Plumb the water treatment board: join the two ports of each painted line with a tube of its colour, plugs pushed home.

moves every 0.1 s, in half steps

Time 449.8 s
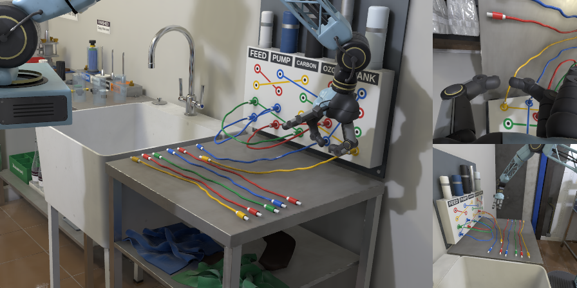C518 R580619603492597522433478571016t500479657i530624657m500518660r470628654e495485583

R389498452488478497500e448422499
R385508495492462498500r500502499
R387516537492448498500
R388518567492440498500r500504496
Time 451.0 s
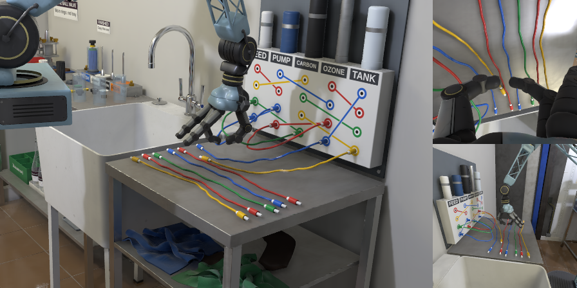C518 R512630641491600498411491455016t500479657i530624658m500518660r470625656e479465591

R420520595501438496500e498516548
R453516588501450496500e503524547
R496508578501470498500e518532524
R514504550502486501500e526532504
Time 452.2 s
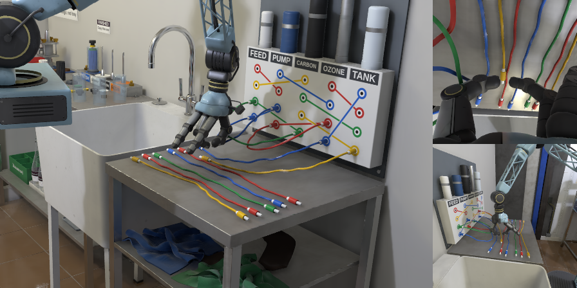C518 R505642660491599495436490424016t500479657i530624658m500518660r470625656e486478600

R501554496499490504500e537552496
R500546500e521536508
R499536502
R500528500
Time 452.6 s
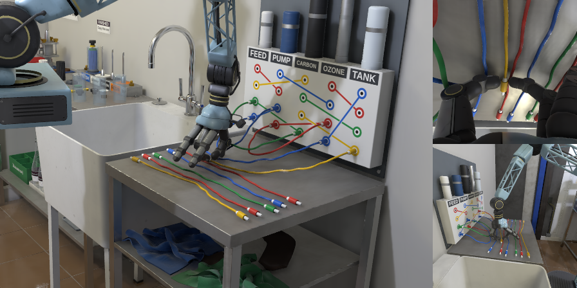C518 R506651660490599494438489422016t500479657i530624658m500518660r470625656e492488601

R501518498
R499508498
Rt500500501m500500501
hold
hold
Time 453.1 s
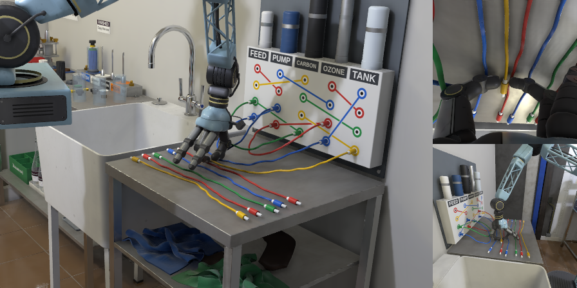C518 R506652660491599495438490422016t500479657i530624658m500518659r470625656e492488601

Rt500502501m500499501
Rt500505501m500496501
hold
Rt500505500m500496501
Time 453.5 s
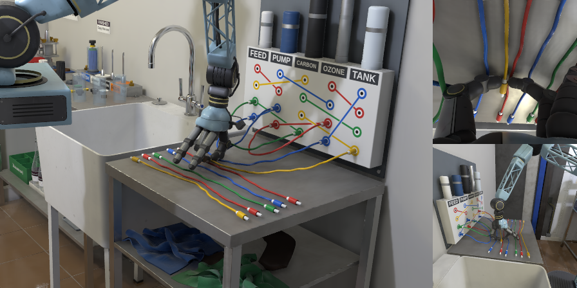C518 R506652660491599495438490422010t500483658i530624658m500516659r470625656e492488601

Rt500504500m500501501
Rt500500499m500499500r500499501
Rt500501499i500499501m500496499r500497503
Rt500501499i500498502m500495499r500495504
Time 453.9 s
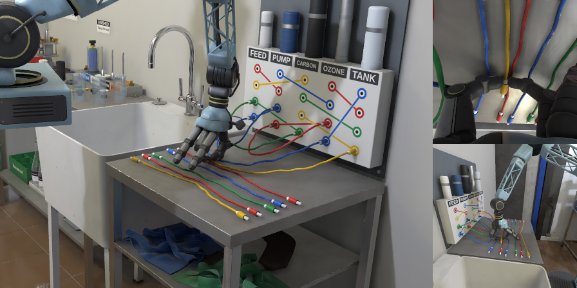C518 R506652660491599495438490422008t500484657i530624658m500515659r470624657e492488601

Ri500497502
hold
Rt500502500i500499501m500496499r500497502
R498500499t500503499i500496503m500495498r500497503
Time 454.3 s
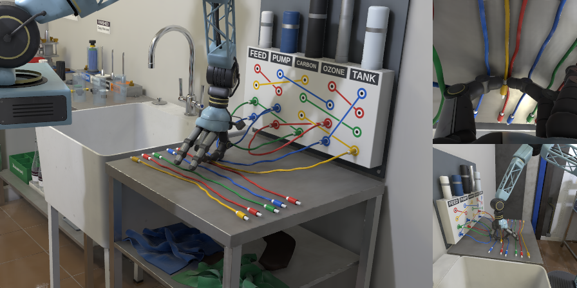C518 R506652660491599495438490422005t500484657i530621660m500513658r470619662e492488601

R498490499i500495504m500495498r500496503
R498478499t500504498i500497503m500494498
R501466498t500504499i500497502m500494498r500497502
R501454498t500505498i500496503m500493497r500496503
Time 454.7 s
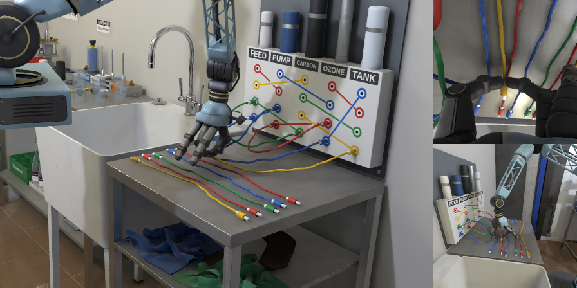C518 R506646660491599494438490422002t500486657i530616664m500511658r470615665e491485600

R502456501t500505498i500495503m500492496r500494504
R499474502t500506498i500493504m500491496r500492505
Rt500506497i500493505m500490495r500493505
Rt500507497i500492505m500489495r500493504
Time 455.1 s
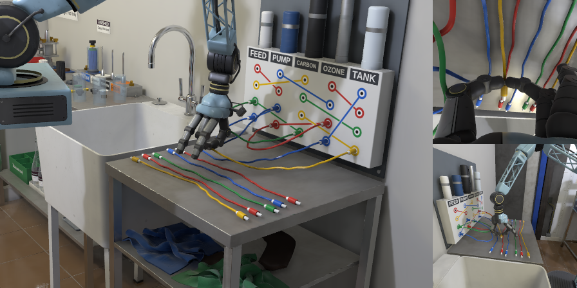C518 R505642660491599494438490422001t500487657i530609669m500511659r470607670e489481598

Rt500508496i500493504m500488493r500494503
R501492496500502500500m500487493r500495503
R501472490500510500500t500509495i500494503m500486492r500496502
R504450480500522500500i500495503m500485492r500496502
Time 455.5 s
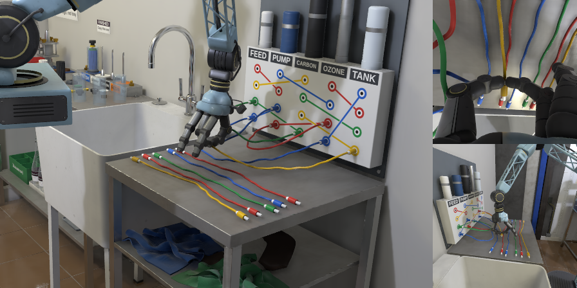C518 R506638659490599495434490426000t500487657i530601673m500511660r470601673e488479596

R506428473500534500500t500510495i500495503m500484491r500495502
R513418470499546502500t500510494m500484490r500497501
R523424471498560506500t500511493i500500499m500483489r500500501
R535438475497568510500t500512493i500502498m500482489r500503499
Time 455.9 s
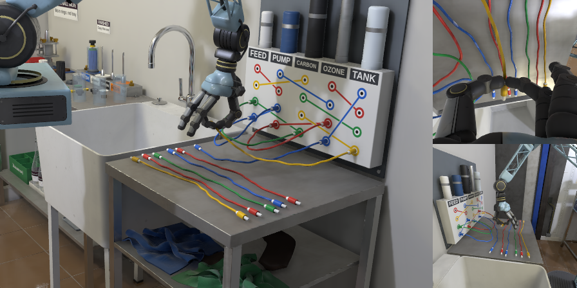C518 R509621653487599499411488457000t500487658i530597675m500511660r470599675e482467587

R542454479497570512500i500504498m500481488r500504498
R543464482498570512500i500505498r500504498
R544472484501570511500t500513492i500505498m500480487r500504498
R548478485503572511500m500479486r500503498
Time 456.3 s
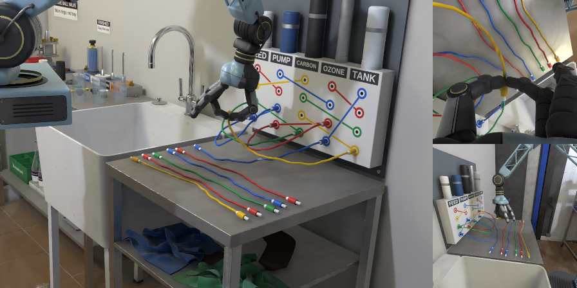C518 R518614649481598506402481502000t500487658i530603672m500511660r470603673e481465580

R549482490505570512500t500514491m500478486e505500476
R556484494507570511500e505502476
R563486500509570511500t500515491m500477485e511508476
R574488512511566512500t500515490m500476484
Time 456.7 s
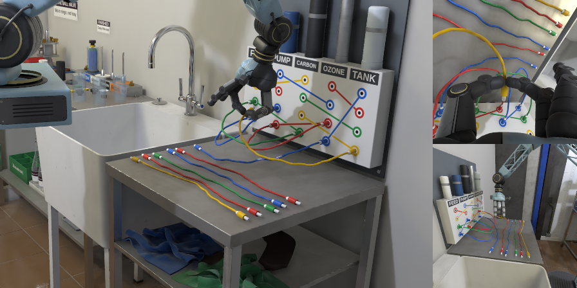C518 R532610649480595524423470556000t500488658i530604672m500511660r470604671e482465575

R588496533511552514500t500516490i500499500m500475483r500499501
R597504552512536514500
R595514566511518512500t500517489i500498501m500474482r500498501
R586520567510504509500t500517488m500473481r500498501
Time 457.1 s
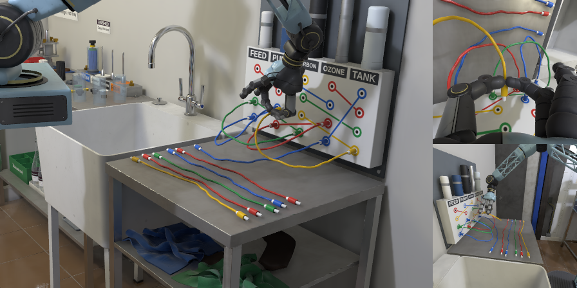C518 R552611660477590536442458569000t500488658i530603672m500511661r470602672e493479576

R568526560507498506500
R553530545t500518488i500498501m500472480r500498501
R538528532502500499500t500518487i500498501m500471479
R527522523
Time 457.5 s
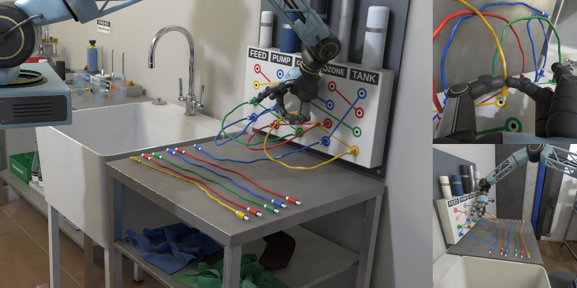C518 R563617670475589538442455568000t500488658i530601673m500511661r470601673e501495583

R511512512t500519486i500497502m500470477r500497502
Rt500518488i500495502m500472480r500495502
Rt500514491i500492504m500477485r500492504
Rt500511493i500493503m500482489r500493503
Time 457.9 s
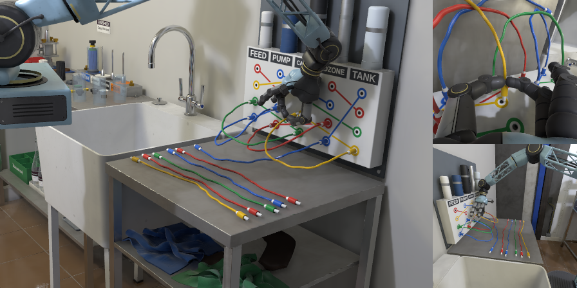C518 R564618671475589538442455568000t500488659i530595676m500511661r470595676e502497584

R502500501
R506502500i500499500r500499500
R512504502
R513506504
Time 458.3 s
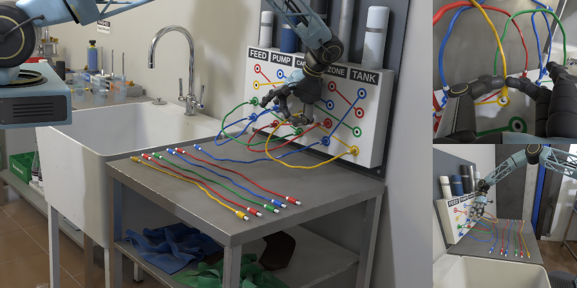C518 R566618671475589538442455568000t500488659i530592677m500511661r470592677e502499585

R510506507i500502499r500502499
R506506508
R506504508
R507496506495500496500
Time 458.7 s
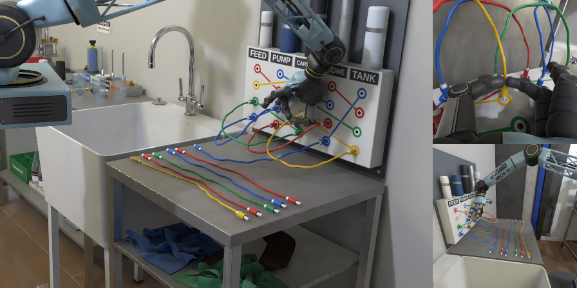C518 R567619672475589538442455568000t500488659i530594676m500511661r470594676e503501587

R508486502490500491500
R506484502492500491500t500513492i500501500m500479487r500501500
Rt500515490m500476484
Rt500518488m500473481
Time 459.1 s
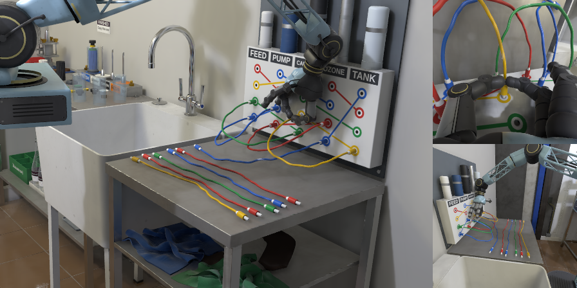C518 R568618672479592533440461570000t500488659i530595676m500511661r470595676e501498590

Rt500520486m500470477
R503494503t500522484m500467474
R503492503501500498500t500523483m500465472
R503486503499500496500
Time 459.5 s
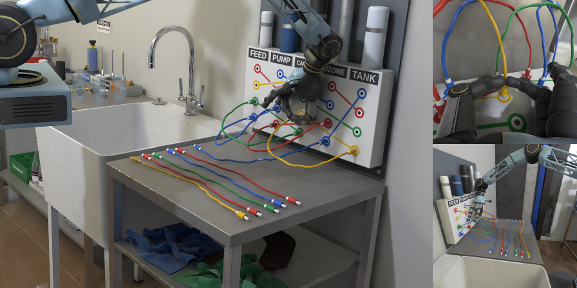C518 R568618672479592533440461570000t500488660i530595676m500511662r470595676e501498590

R505482506500500494500m500465471
R506484508505498491500
R512486510510496486500
R514490510515494484500t500525481m500465471
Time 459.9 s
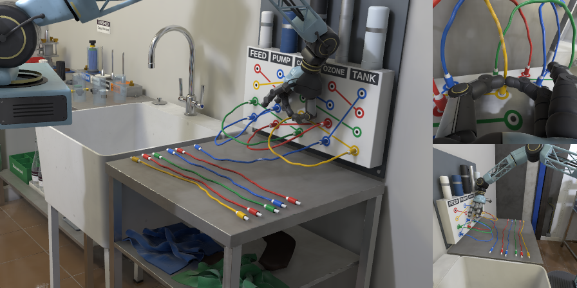C518 R568617673484592536436463567000t500488661i530595676m500510662r470595676e500495588

R517488511515496486500
R521486515509498492500
R520488516
R514492515
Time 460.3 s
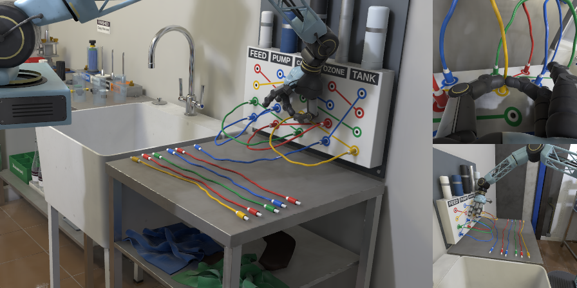C518 R570616674487591539434462565000t500487661i530595676m500510662r470595676e500495585

R514494515
R514496515
R511498512
R507498506500500500500
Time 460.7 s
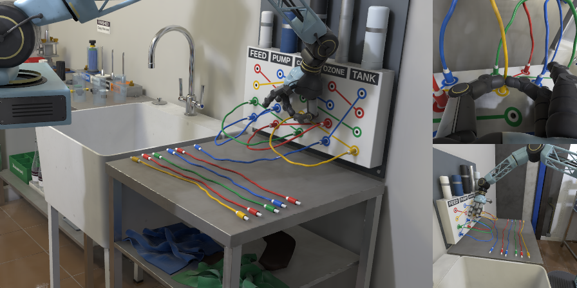C518 R570616673487591539434462565000t500488661i530595676m500510662r470595676e500495585

R503498503495502503500
R500500500493506504500
R498502499494506505500
hold
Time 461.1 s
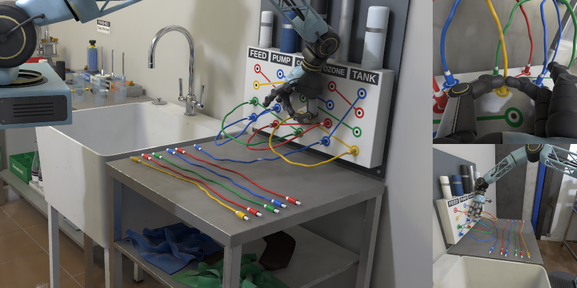C518 R569616674484592536437463568000t500488661i530595676m500510662r470595676e500496588

hold
hold
Rt500518485i500508496m500473479r500506497
Rt500504493i500517491m500492492r500513493
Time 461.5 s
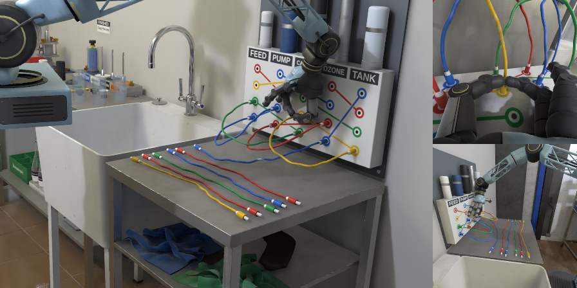C518 R569616674484592536437463568000t500488661i530598675m500510662r470597675e500496588

Rt500493497i500522487m500506498r500523487
Rt500492497i500519487m500508498r500521487
Rt500491499i500514489m500509500r500515489
Rt500495500i500509492m500505501r500507494
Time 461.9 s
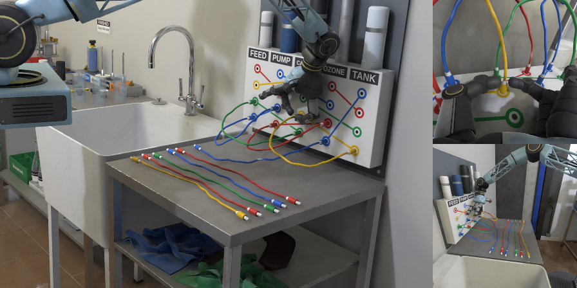C518 R569616673485592536437463568015t500480658i530621660m500518660r470620661e500496588

Rt500498500r500505495
hold
R497498497t500501500
R493498494
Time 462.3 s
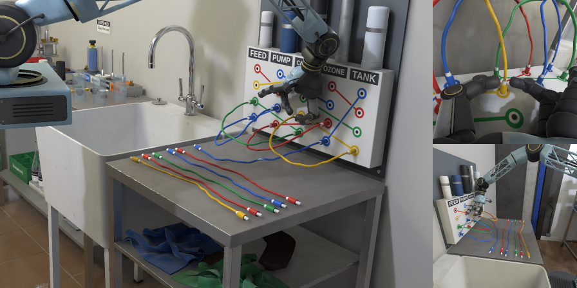C518 R569616673485592536437463568016t500479658i530624657m500519660r470624657e500495588

R486496490
R480488484r500501500
R468468474e478450483
R453452461498500499500e464428475
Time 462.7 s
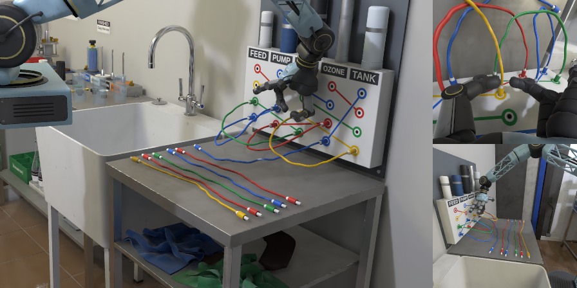C518 R563612668485592536437463568016t500480658i530624657m500519660r470625656e497489585

R433452445490498497500
R417464429485498494500
R411478421481502492500
R412490416479506492500
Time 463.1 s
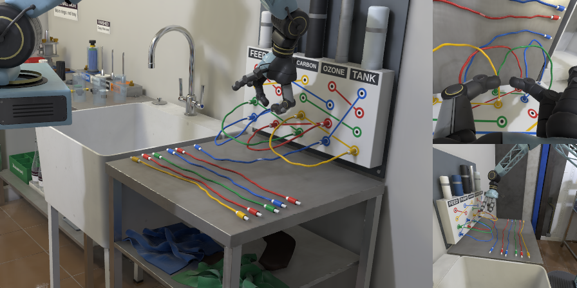C518 R545605653491596526436474572016t500480658i530624657m500519660r470625657e484468579

R425506407481518494500
R438516398486530498500
R455526391489542501500
R467532386491552502500
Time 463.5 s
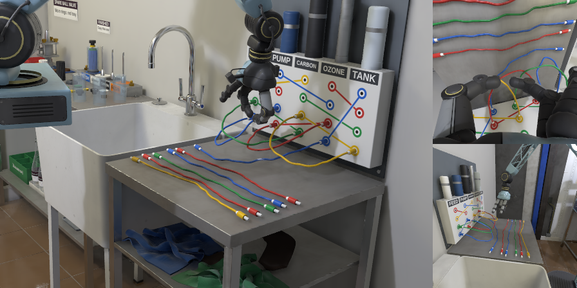C518 R533610630498598518457483589016t500480658i530624657m500519660r470625657e472455577

R480538385493558502500
R488540386493562502500e489490495
R497542384493566502500e498498501
R502544388493568502500e507506504
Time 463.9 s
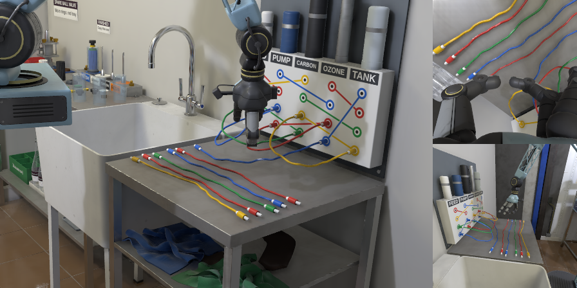C518 R531619604505599514504486599016t500480658i530624657m500519660r470625657e469453574

R511546393493570502500
R520546397494570505500
R531546409494568505500
R540544422494566505500
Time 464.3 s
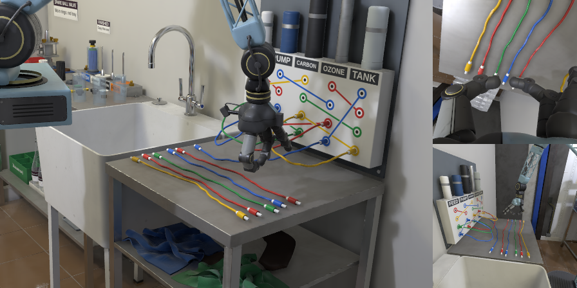C518 R537629583507600507555490583016t500480658i530624657m500519660r470625657e475458574

R540536441495556503500
R535526458497542503500
R521514479498522501500
R508504494498506499500
